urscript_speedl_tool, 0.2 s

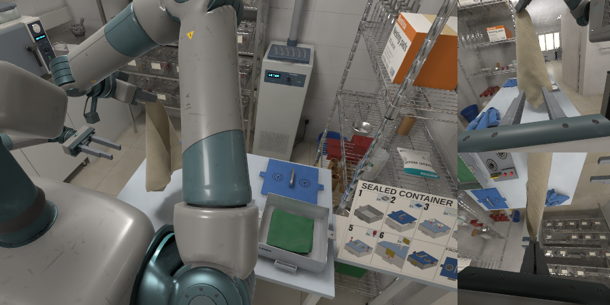R -230 413 696, 39 60 70, -86 -4 51, 2. L -432 677 736, 95 17 -25, -25 0 -97, 45. Base. Camera 912, 1 68 74, 100 -2 0

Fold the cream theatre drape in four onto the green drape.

speedl(in_tool([-0.001, -0.001, 0.000, 0.11, 0.18, 0.58]), a=5) # right
rq_move(249) # right
speedl(in_tool([0.000, 0.000, 0.000, 0.00, 0.00, 0.00]), a=5) # left
rq_move(165) # left
set_base([0.000, 0.000, 0.00])
